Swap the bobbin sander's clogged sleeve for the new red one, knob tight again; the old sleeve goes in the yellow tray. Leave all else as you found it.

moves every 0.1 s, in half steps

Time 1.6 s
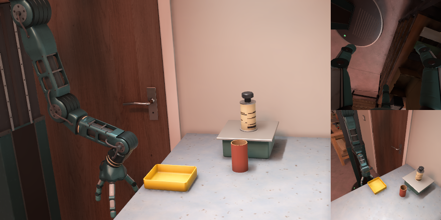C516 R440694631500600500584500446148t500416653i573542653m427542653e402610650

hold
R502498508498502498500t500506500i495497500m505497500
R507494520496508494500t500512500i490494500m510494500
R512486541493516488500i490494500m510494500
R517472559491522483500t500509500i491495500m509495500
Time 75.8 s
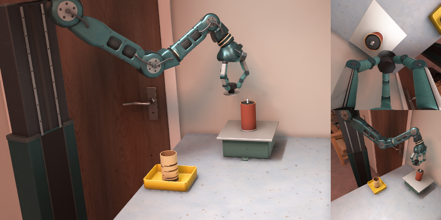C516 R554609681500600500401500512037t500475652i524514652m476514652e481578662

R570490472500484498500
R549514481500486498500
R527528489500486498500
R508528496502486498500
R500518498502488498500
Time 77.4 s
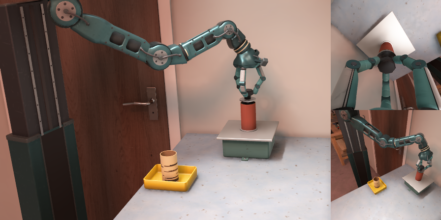C516 R566616676500600501400500496037t500475652i524514652m476514652e486573658

R500510500i476488488m525486487
R500510500i476488488m525486487
R498512500t500518492i476488488m525486487
R500514500i476488488m525486487
Ri476488488m525486487
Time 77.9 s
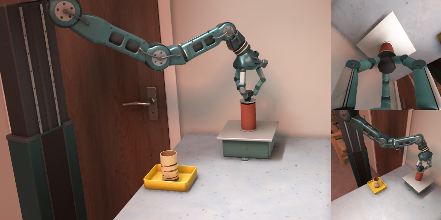C516 R566617676501600501400501496037t500475652i524514652m476514652e486573657

R500500500i476488489m524487488
Ri476488489m524487488
Ri476488488m525487487
R500502500i476488488
Ri476488488
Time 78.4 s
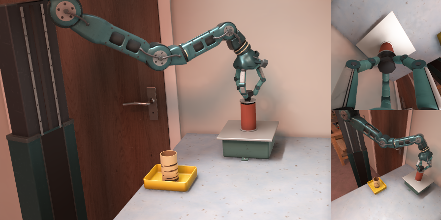C516 R566617676500600501400500496037t500475652i524514652m476514652e486573657

Ri476488488
R500502500500506502500t500518492i477489489m523487488
R500502500500516500500t500517493i477489490m523488489
R500502500500530500500i478489490m522488489
R498502500498544500500t500516493i478490490m522488489
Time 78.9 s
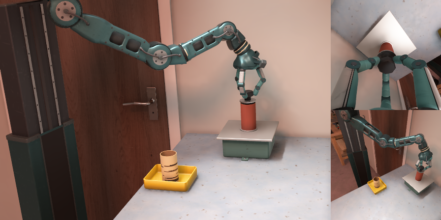C516 R566617676500600501400500507038t500475652i524514652m476514652e486572658

R500502500498552502500i479490490m522488489
R500502500500554502500i479490490m521489489
R498502500500562500500i479490491m521489490
R498502500500578500500i479490491m521489490
R498502500504592498500i479490491m521489490
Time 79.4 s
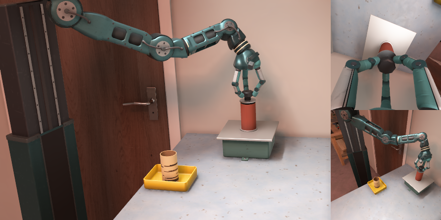C516 R566617675500600501418500557038t500475652i524514652m476514652e489564664

R496502498508598492500i479490491m521489490
R494502498517598489500i479490491m521489490
R494502498525596487500i479491491m521489490
R494502498533596490500i480491491m522488489
R496502500536596494500t500515494i480491492m523488488
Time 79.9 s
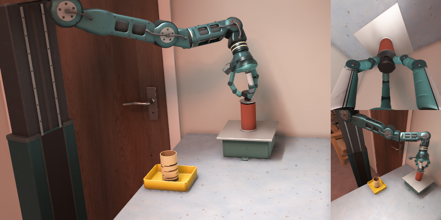C516 R565617675513598512489490599038t500476651i524514651m475515653e493555664

R496504500538594498500i480491492
R498504502536594500500i480491492m523488488
R498504504532594500500t500513495i479491490m523488488
R498504508528596500500t500512496i477490489m524487487
R501504510524596499500t500511497i476490489m525487487
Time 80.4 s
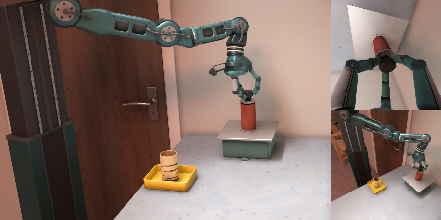C516 R564617675529594519564466569038t500478650i526515653m474515653e495554659

R503504510518596499500i476490489m525487487
R505504510516596499500t500510498i475490488m525488487
R507504510514598499500i475490488m525488487
R508504508514598499500i475490488m525488488
R510506507514598499500i475491488m524489488
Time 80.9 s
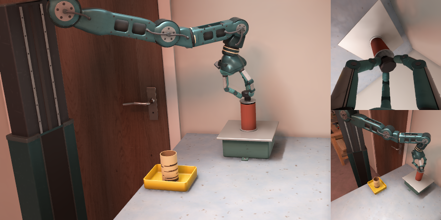C516 R564617676537593498593463493038t500478650i526515653m475515653e495554659

R512506505514598499500i474491488m525489488
R512504503514598497500t500509497i475491488m525489487
R512504503514598497500i475492488m524490488
R512506501512600497500i474492488m524491489
R512504499512600499500t500509498i474492488m524491489
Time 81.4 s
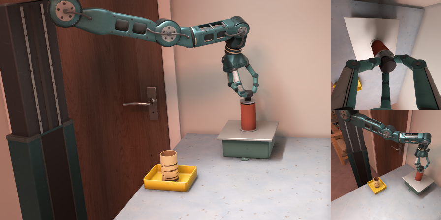C516 R564617677525594479554468422037t500478650i527515654m475514652e495553659

R510504497512600499500i474492488m524491490
R510504495510598497500i474492487m524491489
R508506492510598497500i474492488m524492490
R506506492510598499500i474492488m524492490
R507506490510600499500i474492487m523492490
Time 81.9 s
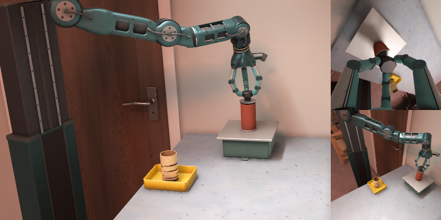C516 R565617677502597475476476406038t500477652i527515653m476514651e496553658

R505506490508600500500i474492487m523492490
R503506490508598500500i474492487m523492490
R501506490508588500500t500510496i474492488m523493490
R499506490506570500500i474492488m524493490
R496506492502546500500i474492488m524493490
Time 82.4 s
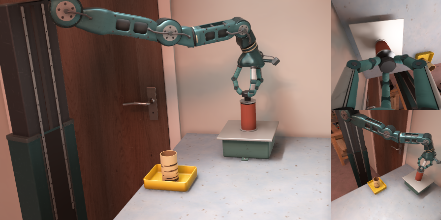C516 R567617677485598488416481449038t500477652i526515652m475514651e496553658

Ri474492489m524493490
R494506496498506498500i475492489m524493490
Ri474492489m524493490
R494506496500500500500i474493488m524493490
Ri474493488m524493490
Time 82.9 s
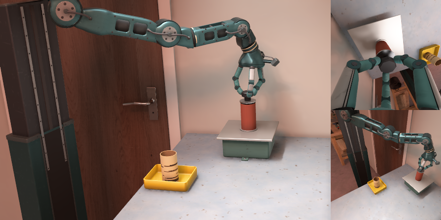C516 R567617677485598490411482457038t500477652i526515652m475514651e496554658

Ri474493488m524493490
Ri474493488m524493490
R498498500500500500500i474493488m524493490
Rt500509496i474493488m524493490
Ri474493488m524493490
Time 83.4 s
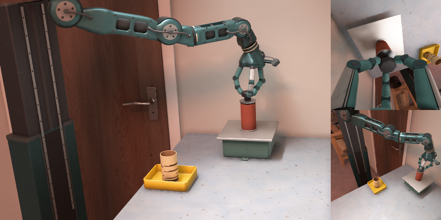C516 R567617677484598491411481458038t500477652i526515652m475514651e496552658

Rt500509497i474493489m524494490
R496498500500500500500i474493489m524494490
Ri474493489m524494490
Ri474493488m524494490
Ri474493488m524494490
Rt500506498i482493493m517494494
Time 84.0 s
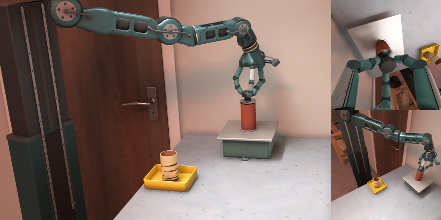C516 R567617677483598491411481458038t500477652i526515652m475514651e496552658

R494502498498496498500t500502500i494498499m505499499
R492506498498492498500t500499500i501500500m499500500
R492508498498488498500t500499500i501501500
R494506498498480500500t500498500i501501500m499501500
R496504498494460500500t500499499i502501500m498501500
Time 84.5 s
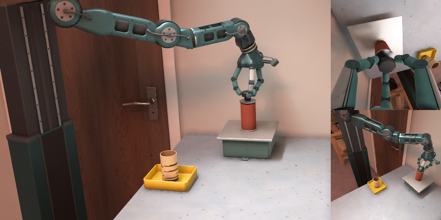C516 R566617676486598488416481449043t500472653i528516652m474515652e495554658

R498502500492436500500t500494499i505503500m494503500
R496502502490406497500t500493499i504502500m495503501
R496498502490386495500t500492500i502501500m498501501
R496500502490378497500t500497500i499500500m499500501
R496498500488376497500
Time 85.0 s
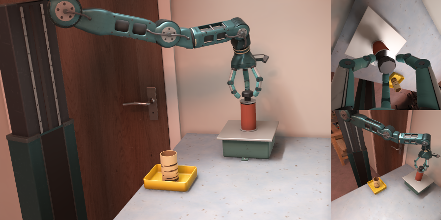C516 R565618676506596474487475404055t500464652i531518652m470517653e495554658

R496498500488376497500t500501500
R496502498488376497500
R496500498488378497500
R496500496488378497500
R496500496488376497500
